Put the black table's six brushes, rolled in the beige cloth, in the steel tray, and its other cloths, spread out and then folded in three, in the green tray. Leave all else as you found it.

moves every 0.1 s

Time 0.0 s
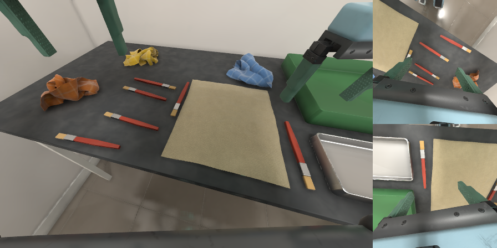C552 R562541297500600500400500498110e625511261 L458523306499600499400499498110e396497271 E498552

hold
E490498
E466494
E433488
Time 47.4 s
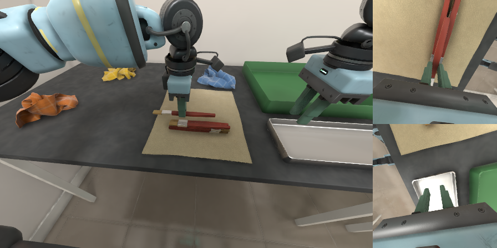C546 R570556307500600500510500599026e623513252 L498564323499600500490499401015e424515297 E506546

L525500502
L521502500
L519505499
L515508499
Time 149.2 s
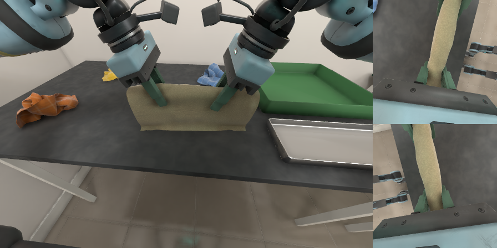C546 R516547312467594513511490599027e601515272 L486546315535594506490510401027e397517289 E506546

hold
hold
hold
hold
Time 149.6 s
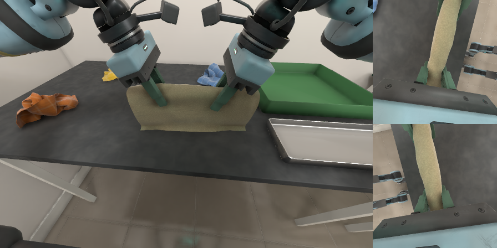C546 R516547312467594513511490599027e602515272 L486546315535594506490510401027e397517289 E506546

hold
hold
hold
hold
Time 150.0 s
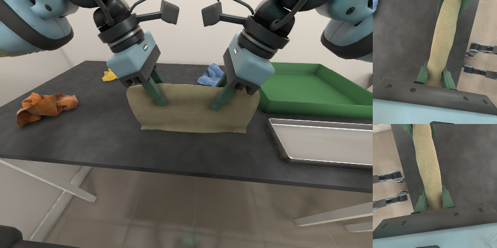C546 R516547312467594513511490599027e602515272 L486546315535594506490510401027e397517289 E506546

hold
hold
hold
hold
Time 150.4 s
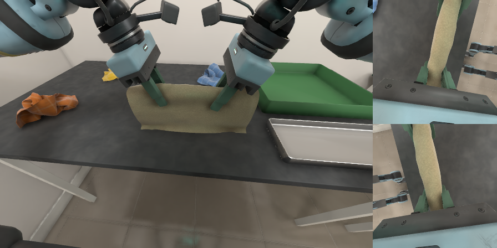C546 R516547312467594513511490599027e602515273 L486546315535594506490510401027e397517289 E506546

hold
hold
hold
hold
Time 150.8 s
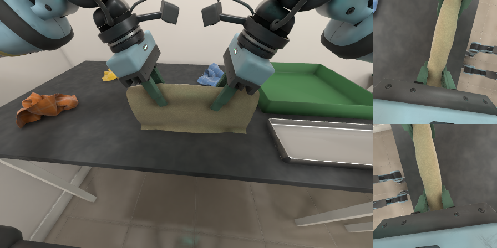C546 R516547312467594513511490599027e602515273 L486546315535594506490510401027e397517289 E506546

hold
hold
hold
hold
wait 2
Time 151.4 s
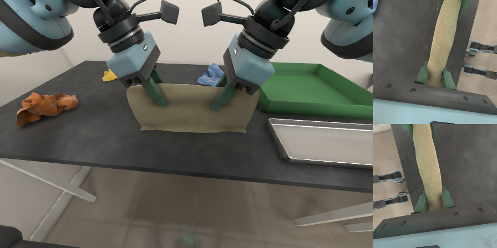C546 R516547312467594513511490599027e602515273 L486546315535594506490510401027e397517289 E506546

B500498500
B500494500
B500491500
L501500499500500500500 B500488500
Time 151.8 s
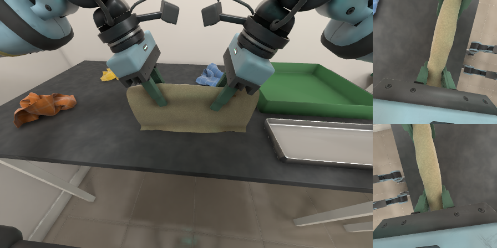C546 R516547312467594513511490599027e601515273 L486546315535594506490510401027e396517289 E506546

B500485500
B500482500
B500480500
B500477500
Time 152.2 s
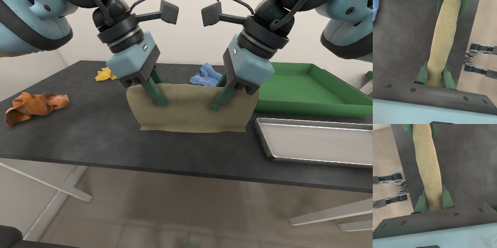C546 R516547312467593513511490599027e600515273 L486546315535593506490511401027e396517289 E506546

B500474500
B500472500
B500470500
B500468500
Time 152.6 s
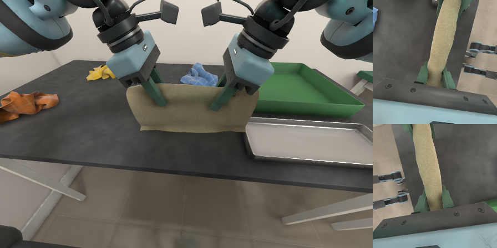C546 R516547312467593513511490599027e600516273 L486546315535593506490511401027e395517289 E506546

R500500500 B500466501
B501465501
B501464500
B500463500
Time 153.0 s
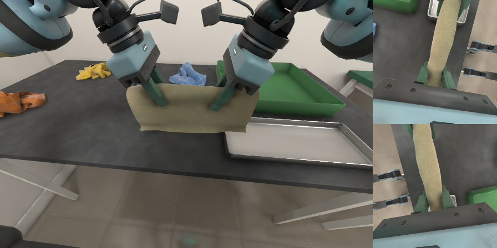C546 R516547312467593513511490599027e599515273 L486546315535593506490510401027e395517289 E506546

B500462500
L501500499 B500461500
B500461500
B500461500
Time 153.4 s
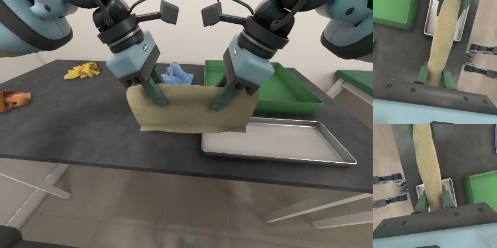C546 R516547312467593513511490599027e599516273 L486546315535593506490510401027e395517289 E506546

B500462500
B500463500
B500463500
B500464500
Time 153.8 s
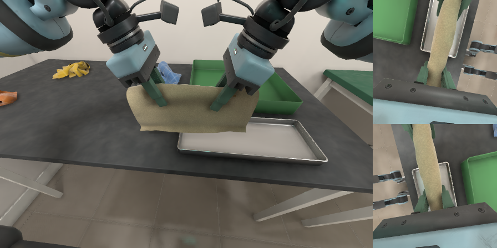C546 R516547312467593513511490599027e600516273 L486546315535593506490510401027e395517289 E506546

B500465500
B500467500
B500469501
B500471501
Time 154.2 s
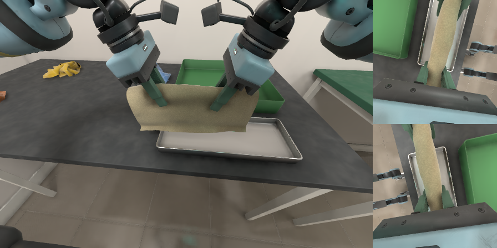C546 R516547312467593513511490599027e600516273 L486546315535593506490510401027e395517289 E506546

B500473500
B500475500
B500478500
B501480500
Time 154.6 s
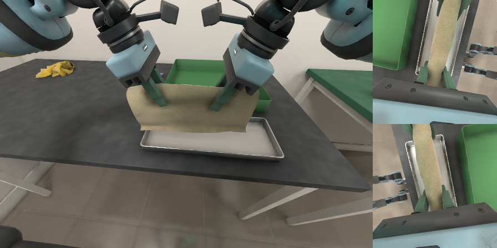C546 R516547312467593513511490599027e600516273 L486546315535593506490511401027e395517289 E506546

B501483500
B500486500
B500490500
B500493500
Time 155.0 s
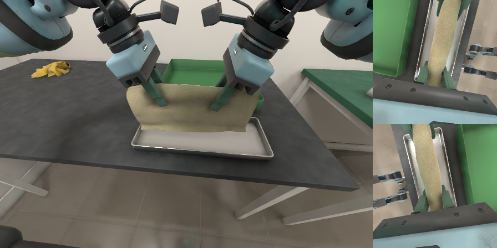C546 R516547312467593513511490599027e601516273 L486546315535593506490511401027e396517289 E506546

B500496500
hold
hold
hold
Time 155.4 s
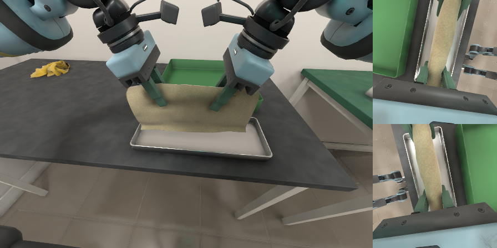C546 R516547312467593513511490599027e602516273 L486546315535593506490511401027e397517289 E506546

R500500500 L500500500
R501500501 L501500501
R502500505 L502500504
R504500510 L504500509
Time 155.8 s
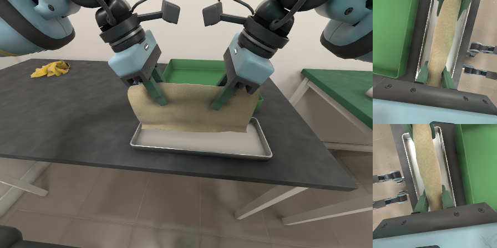C546 R517547313467593513511490599027e602516273 L487546316535593506490511401027e397517289 E506546

R506500515 L506501515
R507500520 L507501520
R508500523 L508501523
R509500524 L509501524
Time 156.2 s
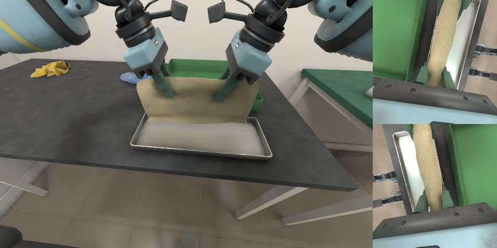C546 R520547322467594513511490599027e600517274 L490547325535593506490510401027e403517292 E506546

R509500525 L509501524
R509500526 L509501525
R509500527499500500500 L509502527499500500500
R508501526498500501500 L508503527498501500500
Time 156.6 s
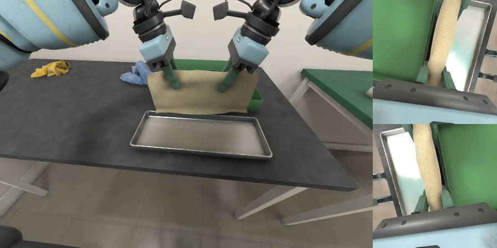C546 R524548333467594512511491599027e597519276 L494547337535593505490509401027e411518295 E506546

R507503523498500501500 L507505523498500501500
R505506516 L505507516498500501500
R502510507 L502511507
R500514501 L500515501
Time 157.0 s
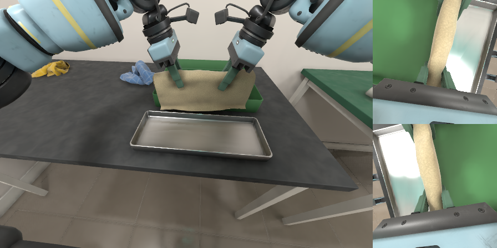C546 R526551339467594510511493599027e594521278 L496551342535594503489507401027e417520297 E506546

R500516499 L499517499e495505500
R500514498 L499515497
R499510494e507502497 L499511493500500500500
R499508488501500500500 L499509487501500500500
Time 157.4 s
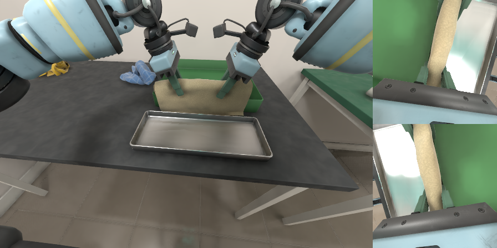C546 R526557337467594511511493599027e596523278 L496556340535594504489508401027e415522297 E506546

R498506483502500500500 L498507482502500500500
R498505480502500500500 L498505479
R498506479502500500500 L498506478501500500500
R498507480 L498507480
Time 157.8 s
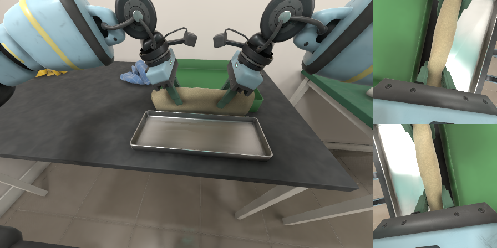C546 R525560328467593513511490599027e602524275 L495559331535593507490511401027e408523296 E506546

R498508483 L498509482
R499510484 L498510483
R499511485 L499511484
R499511486 L499511485
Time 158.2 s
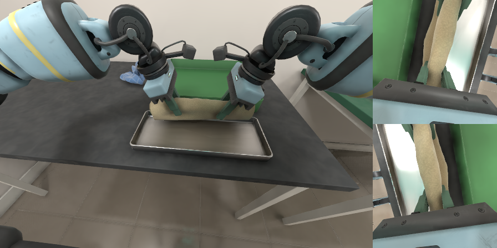C546 R524564321467593513511490599027e606526273 L494563324535593507490511401027e404525294 E506546

R499510486 L499511485e493500497
R499510486500500499500 L498510485
R498510486 L498510485
R499511486499500500500 L498510485498501501500
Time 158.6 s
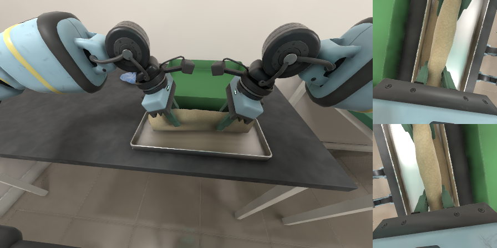C546 R523569314467594513511490599027e608528271 L494569318535593506490511401027e401526293 E506546

R499509486498500500500 L499509485497501500500
R499509487497500500500 L499509486497500500500
R499508489497500500500 L499509488497500500500
R499508491497500500500 L499508490496500501500
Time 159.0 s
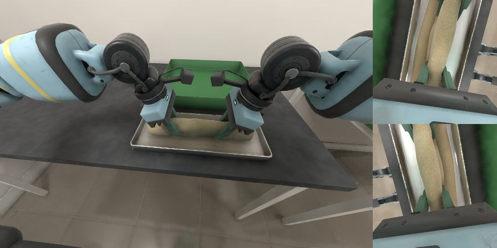C546 R523573309467594510511493599027e610530271 L493572313535594503490507401027e399528293 E506546

R499508492496500501500 L499508491495500501500
R499510494495500501500 L500511492495501501500
R500509497496500500500 L500510495496501501500
R500508496 L500509496496500501500
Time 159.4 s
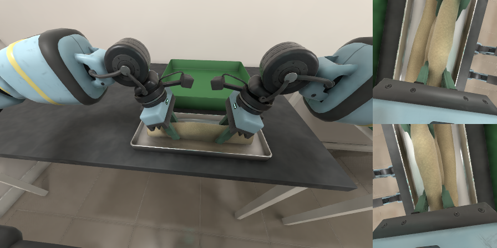C546 R523574307466594506510497599028e610531271 L493574310535594499490502401027e399529293 E506546

R500508497497500500500
Re499501501
hold
hold
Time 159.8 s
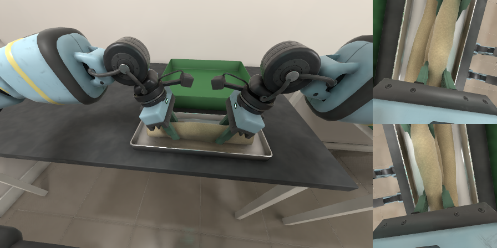C546 R523574307466594505511498599028e611530270 L493573310535594498490501401027e399529293 E506546

hold
hold
hold
hold
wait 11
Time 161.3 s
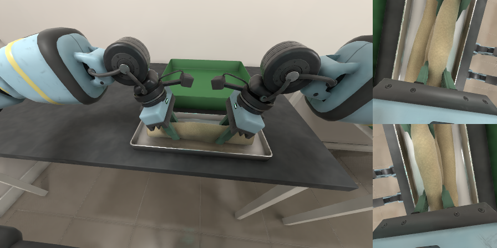C546 R523574307466594505510498599028e611530270 L493573310535594498490501401027e399529293 E506546

R499505500497500499500 L499506500
R499502500496500500500 L500503500497501501500
R500499500495500500500 L500500501495501501500
R500496501494500501500 L500497501494500501500
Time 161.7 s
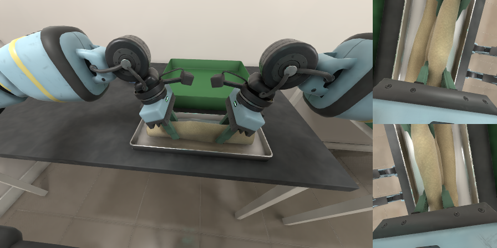C546 R523573306466594500511503599027e610530271 L493572310534594493489496401027e400529293 E506546

R500496503492500501500 L500497503492500501500
R500497504490500501500 L500499505490500501500
R500498506487500501500 L501500506487501502500e512500505
R500499507485500502500 L501499507485501502500e515501506
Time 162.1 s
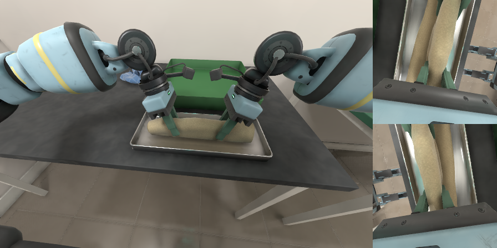C546 R523572308464592484510521597027e606531274 L493572312532592477489479403027e404530295 E506546

R501499507484500502500 L501499507484500502500
R501499507485500502500 L501500507484500501500
R500499507485500502500 L501500507485500501500
R500500507485500502500 L501501506485500501500
